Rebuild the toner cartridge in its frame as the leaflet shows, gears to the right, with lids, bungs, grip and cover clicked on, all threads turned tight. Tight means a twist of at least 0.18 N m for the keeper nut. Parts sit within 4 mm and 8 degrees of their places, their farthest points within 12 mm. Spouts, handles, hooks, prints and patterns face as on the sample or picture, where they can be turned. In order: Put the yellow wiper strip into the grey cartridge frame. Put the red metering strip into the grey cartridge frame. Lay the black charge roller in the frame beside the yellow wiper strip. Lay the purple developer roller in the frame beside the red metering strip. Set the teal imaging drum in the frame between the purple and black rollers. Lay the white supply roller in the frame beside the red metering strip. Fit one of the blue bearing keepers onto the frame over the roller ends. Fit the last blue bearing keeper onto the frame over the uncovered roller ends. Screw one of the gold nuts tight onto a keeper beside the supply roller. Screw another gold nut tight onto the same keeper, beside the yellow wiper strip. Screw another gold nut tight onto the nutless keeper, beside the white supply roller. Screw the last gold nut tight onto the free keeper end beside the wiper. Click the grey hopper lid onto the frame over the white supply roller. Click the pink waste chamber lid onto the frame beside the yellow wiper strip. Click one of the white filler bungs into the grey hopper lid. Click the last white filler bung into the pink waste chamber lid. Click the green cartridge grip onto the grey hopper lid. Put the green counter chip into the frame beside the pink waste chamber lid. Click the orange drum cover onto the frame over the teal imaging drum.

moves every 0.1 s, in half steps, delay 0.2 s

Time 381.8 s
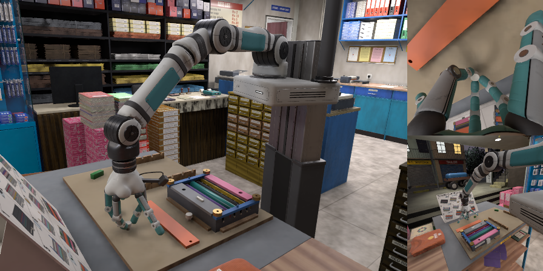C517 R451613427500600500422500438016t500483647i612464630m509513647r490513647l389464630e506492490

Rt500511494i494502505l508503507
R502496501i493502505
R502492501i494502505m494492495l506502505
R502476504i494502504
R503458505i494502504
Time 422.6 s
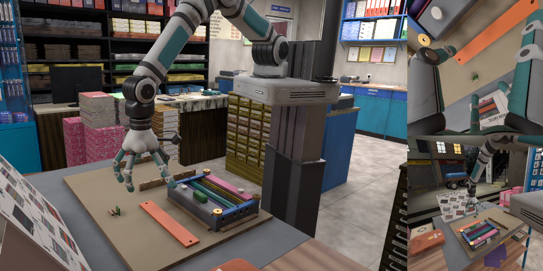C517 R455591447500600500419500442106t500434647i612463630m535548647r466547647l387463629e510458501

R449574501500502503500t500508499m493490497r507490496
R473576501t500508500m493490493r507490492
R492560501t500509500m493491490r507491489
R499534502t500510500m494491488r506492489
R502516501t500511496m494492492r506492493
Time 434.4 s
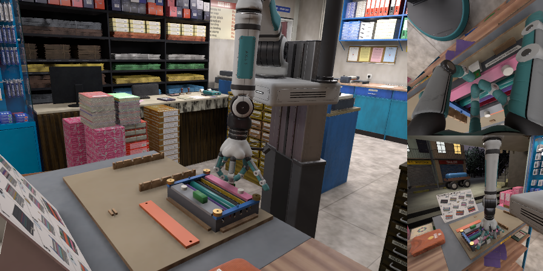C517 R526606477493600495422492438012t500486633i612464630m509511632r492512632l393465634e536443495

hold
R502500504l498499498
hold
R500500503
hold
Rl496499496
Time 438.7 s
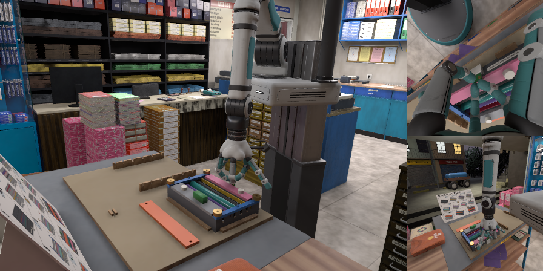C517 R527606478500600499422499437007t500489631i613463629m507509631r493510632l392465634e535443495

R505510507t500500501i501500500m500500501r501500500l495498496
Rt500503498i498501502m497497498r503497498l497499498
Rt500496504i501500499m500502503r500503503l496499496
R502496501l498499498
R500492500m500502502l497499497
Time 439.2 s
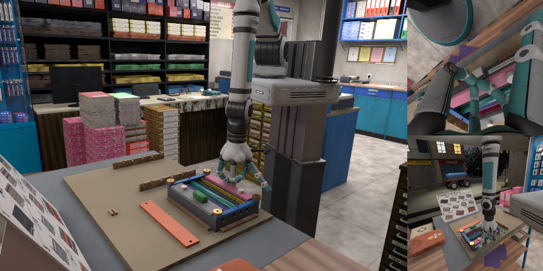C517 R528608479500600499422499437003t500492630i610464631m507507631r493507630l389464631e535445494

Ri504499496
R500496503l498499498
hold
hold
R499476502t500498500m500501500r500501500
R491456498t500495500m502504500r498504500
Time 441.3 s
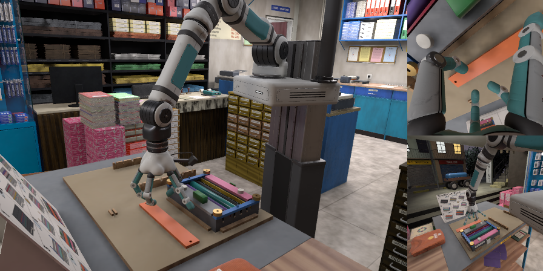C517 R468608446501600500421500439052t500466635i610464631m520527635r480527635l387463629e511464496

R502510501
hold
hold
hold
hold
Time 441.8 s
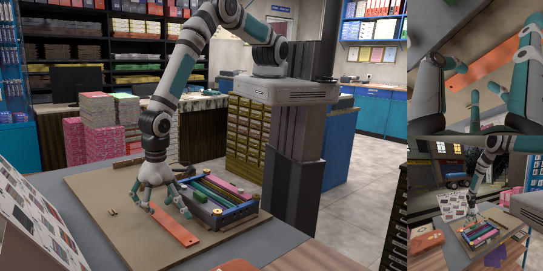C517 R468613446500600499421499439052t500466635i610464631m520527635r480527635l387463629e510470494

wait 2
R502510504502500501500
R502522504503500500500
R503526503
R502520501
R500514503
R500510503
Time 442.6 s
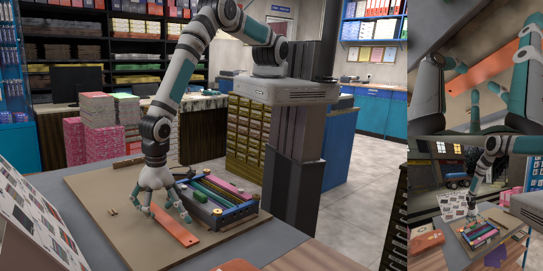C517 R468617446500600500421500439052t500466635i610464631m520527635r480527635l387463629e509473493

hold
hold
hold
Rt500504498i502499498m498498498r502498498
Rt500506498m498496498r502496498
Rm498496498
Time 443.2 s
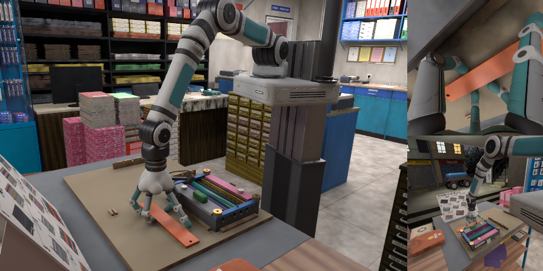C517 R468619446500600500421500439052t500466635i610464631m520527635r480527635l387463629e509475492

Rt500501500m498497499r502497499
Rt500499501m500500499r500501500
Rt500501499i499500500m499499499r501499499l502501502
Rt500505497i496501503m498497498r502497498l506502505
Ri494502505l507503506
Rt500506496i495502504m497495497r503495497l506502505
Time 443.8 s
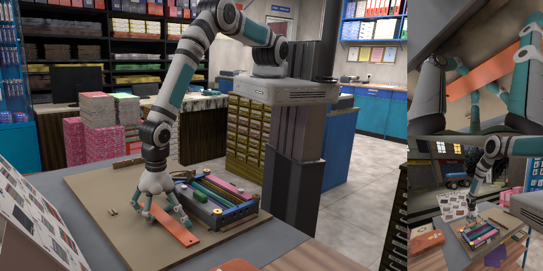C517 R468620446500600500421500439046t500469634i610464632m518525633r482525634l387463629e509476492

Ri496502503l506502505
Ri496502503l506502505
R500500503l506502504
Ri497501502l506502504
R500500503
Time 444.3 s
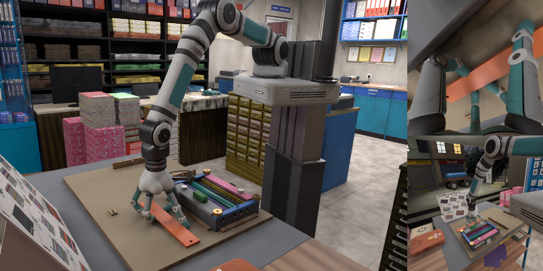C517 R468619446500600500421500439044t500471632i603467638m517525633r483524633l396466637e509475493

R500496503i497501502l506502504
R500486503
R500474503l506502504
R503466503l506502504
R503464503
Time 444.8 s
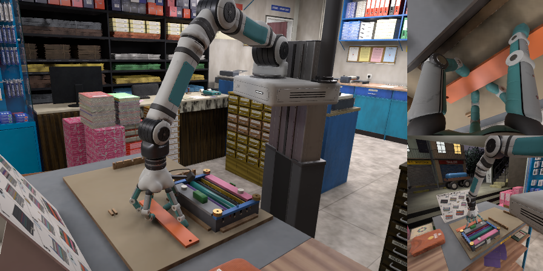C517 R468618446500600500421500439044t500471632i598468641m517525633r483524633l401468640e509475493

R502472501
R502484501
hold
R500496503
hold
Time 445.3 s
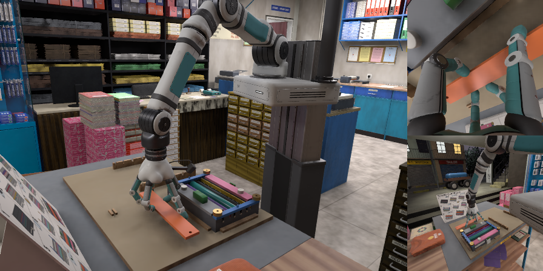C517 R468612446500600500421500439044t500471632i597469642m517525633r483524633l406469643e510469494

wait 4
R503474503
R508446507
R521420518497500500500
R541414535
R565430556497498500500
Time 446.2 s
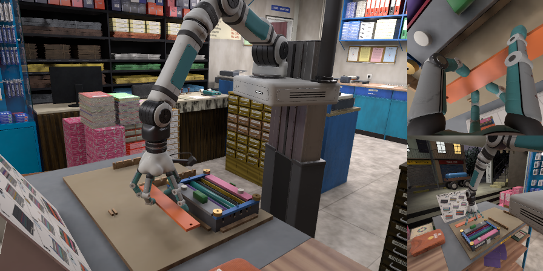C517 R469604446500600500421500439044t500471632i597469642m517525633r483524633l406469643e511465495

R585458570496498499500
R594482578496500499500
R594500578497500500500
R583528569497498500500
R565550553
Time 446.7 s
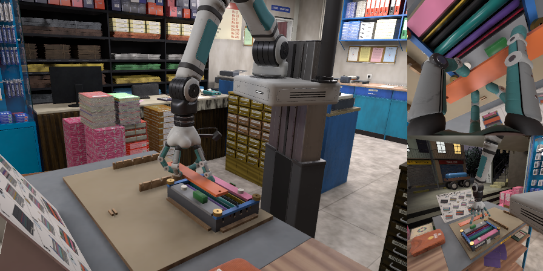C517 R489592463499600496421497438044t500471632i597469642m517525633r483524633l406469643e521443505

R536554531
R514544515498500499500t500504498m499494497r502495497
R503526505
R502510504
hold
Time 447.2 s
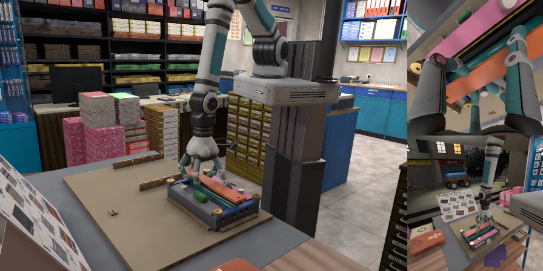C517 R500603472499600495422496437044t500471632i597469642m517525633r483524633l406469643e522444503

hold
hold
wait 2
R500502503
R499504502503502497500
R499506502
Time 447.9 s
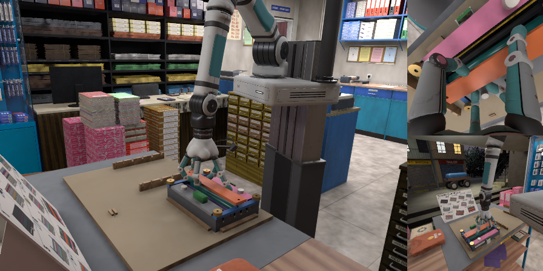C517 R500604472500600495422496437044t500470632i597468642m517524633r483524632l406469643e521445502

R500508500
R502508501
R502508501
R500508503
R500508503
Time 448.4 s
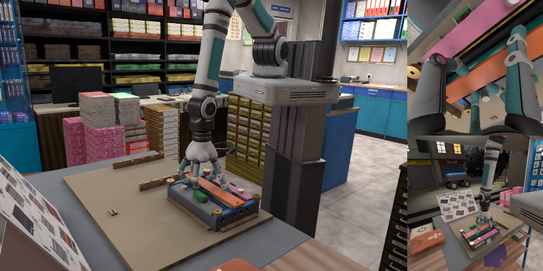C517 R500607472501600496421498438044t500470632i597468642m517524633r483524632l406469643e520448501

R500508503
R500510503r501496498
R500510503
Rl500500499
R502498501
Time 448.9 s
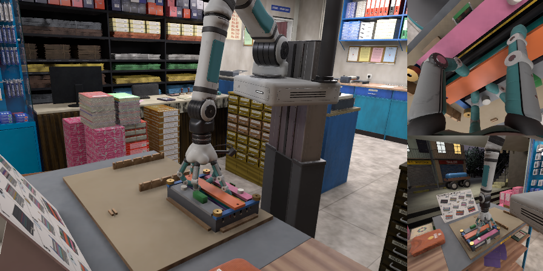C517 R500608472501600496422498438043t500470631i597468642m517524632r483523631l405469643e519449500

Rr500497500l502501501
Rl505502502
R500500503
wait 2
R502498501
hold
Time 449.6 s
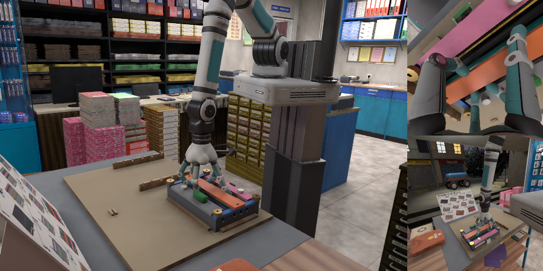C517 R500608472501600496422498438043t500470632i597468642m517524632r483523632l409471644e519449500

hold
hold
Rm500494497
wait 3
Rt500503499i499501501m500495498r501497499
Rt500501500i501500500m500499500r500499500l501500500
Rt500500501m500501500r500501500l500500501
Rt500500499i501500499m501501500r499501500l500500501
Rt500499500m501501500l501500500
Rt500499501r499501500
Rt500499503i503500498m502502502r498502502l498500499
Rl497499499
Ri504500498
Ri504500497
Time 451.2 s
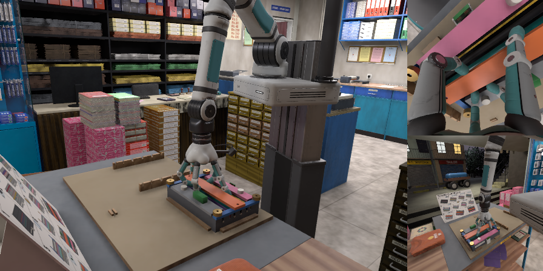C517 R500608472501600496422498438048t500468634i595468643m518526633r481526633l407470643e519449500

R500496503i506499497l501500500
R500488503i506499496
R500482503
R502478504t500500499i501500499
R502480504m500500501l498500499
Rt500499500i505499497r500501501l491497495
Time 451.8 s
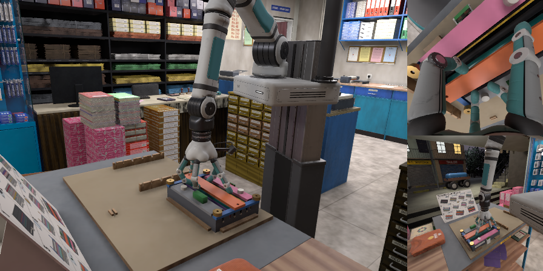C517 R499606472501600496421498438050t500467635i600467640m519527634r480526634l407470643e520447501

Ri509497493m501500501l489496493
R502498501t500499501i510497492l488496492
Ri508498493l489497492
Rl492497493
Ri504499497l494498495
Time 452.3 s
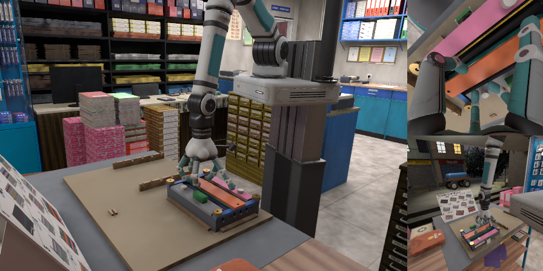C517 R500604472501600496421498438051t500467635i608465633m520527635r480527635l395466635e521445502

R503492503t500504498m498498498r502497498
R504484498t500508498m496495498r504494498
R508482494502500501500t500510498m494492498r506492498
R513486488t500508499m494492499r506491499
R517492483m494492499r506491499
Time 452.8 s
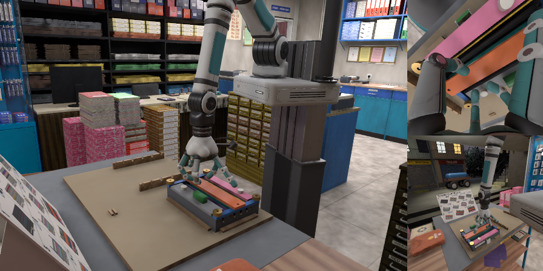C517 R500602471501600496421498438042t500472633i613463629m518524634r483524633l388463630e522444503

R517496483502500501500t500504500r503496500
R516498485t500505500m497495500r503496500
R517498483503500500500t500505500m497496500r503496500
R517500483t500505500
R516504485t500503498i499500501m498497498r502498498l501500500
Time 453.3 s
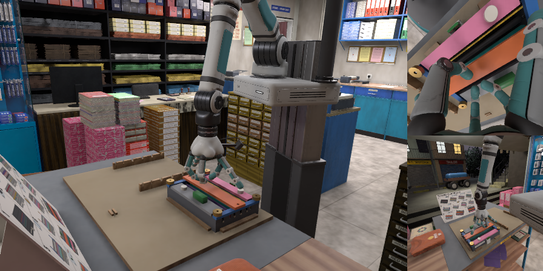C517 R504601467500600498421498438021t500481633i613463629m511515633r489515633l387463629e526444500

R512510489t500508494i496501503m495493495r505494495l503501502
R509516492502500501500t500501500i499500500m499500500r500500501l499500499
R505518497i501500499r499501502l498499498
R503516500m502503502l495499496
R502516504
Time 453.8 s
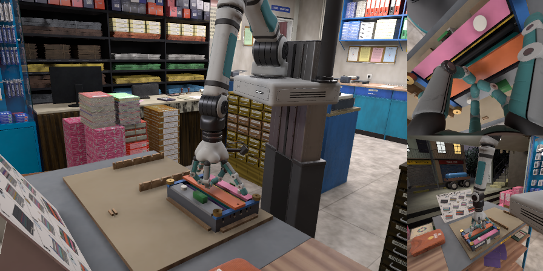C517 R507604463500600500421500438009t500487630i610464631m507510631r492510631l391465633e528446497

R502518507l497499497
R503522508
R505530510
R506532511r499500501
Rt500502500i497501503m498498500r502498500l503501503
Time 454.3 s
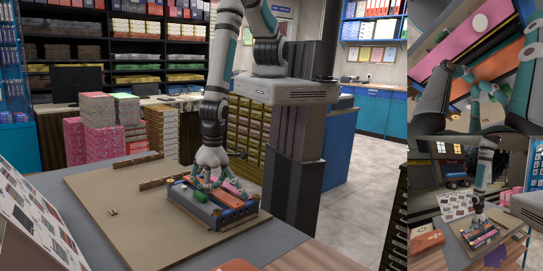C517 R507607463499600499421499438013t500486630i613464629m509512631r492512631l387463629e527449495

R505522510t500507497i494502505m495494497r504494497l506502505
R503510505t500511493i494502505m493490494r507490494l506502505
R502498504t500511493i494502505m493490494r507491494l506502505
R502486504t500505497i494502505m495494497r506495497l506502505
R500484503t500491507i506498495m502506506r498507506l494498495
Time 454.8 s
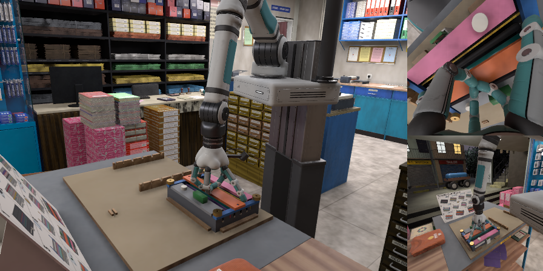C517 R507608463499600499421499438000t500494626i607465634m506507627r493505627l393465634e527450494

hold
Rt500492505
hold
Rm501501500r499502500
R502482504t500496500m503503500r498504500
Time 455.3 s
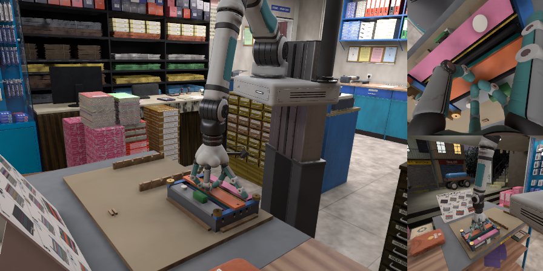C517 R507606463500600500421499438013t500485632i612464630m508512633r491511632l388464630e527448495

R502462504t500493500m505506500r496507500
R505438507t500490500m506508500r494509500
R508420512t500489500m507510500r493509500
R519416533t500491500m506508500r494508500
R534426556
